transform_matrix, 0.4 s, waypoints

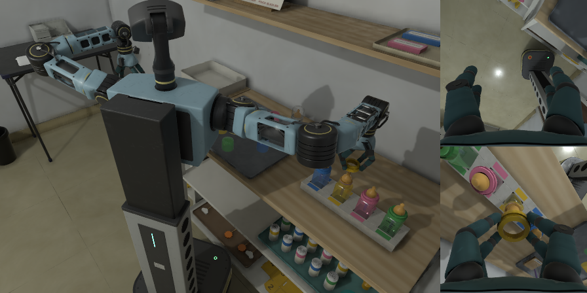R 202 -610 201, 0 1 -100, -27 96 1, 39, tips 19 -27 131, 19 28 131, -19 28 131, -19 -28 131. L 328 341 290, 0 0 -100, 0 -100 0, 112, tips 19 66 131, 19 -66 131, -19 -66 131, -19 66 131. Base. Camera -681 -446 893, 73 27 -62, 34 -94 0
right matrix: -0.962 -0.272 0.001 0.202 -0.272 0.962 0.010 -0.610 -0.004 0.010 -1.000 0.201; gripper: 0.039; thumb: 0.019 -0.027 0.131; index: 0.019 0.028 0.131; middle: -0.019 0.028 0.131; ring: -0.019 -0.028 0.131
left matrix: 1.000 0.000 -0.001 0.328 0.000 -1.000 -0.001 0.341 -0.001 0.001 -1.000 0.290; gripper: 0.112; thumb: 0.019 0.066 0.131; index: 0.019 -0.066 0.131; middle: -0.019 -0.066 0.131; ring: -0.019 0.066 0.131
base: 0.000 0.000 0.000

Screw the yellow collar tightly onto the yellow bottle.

right matrix: -0.952 -0.305 -0.004 0.201 -0.305 0.952 0.004 -0.611 0.002 0.004 -1.000 0.185; gripper: 0.024; thumb: 0.018 -0.014 0.128; index: 0.020 0.005 0.124; middle: -0.018 0.005 0.123; ring: -0.018 -0.005 0.124
left matrix: 1.000 0.000 -0.002 0.328 0.000 -1.000 -0.001 0.341 -0.002 0.001 -1.000 0.289
